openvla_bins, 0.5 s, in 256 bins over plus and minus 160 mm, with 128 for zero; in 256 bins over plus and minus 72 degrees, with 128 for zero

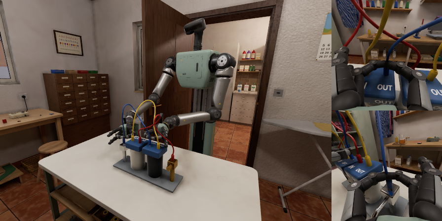R -232 152 828, 12 27 -95, -99 5 -11, 0, tips 0 -8 128, 23 77 145, 0 3 129, -23 77 145. L -78 135 729, -44 24 -87, -90 -8 43, 0, tips 0 9 131, 23 -88 140, 0 -7 134, -23 -88 140. Base. Camera 521, 2 -97 -25

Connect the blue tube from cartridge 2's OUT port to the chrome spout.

127 141 133 128 128 128 0 128 128 128 128 128 128 128 128 128 128 128 128 128 139 130 128 128 128 0 128 130 130 128 124 125 128 125 130 128 124 126 128 128 128
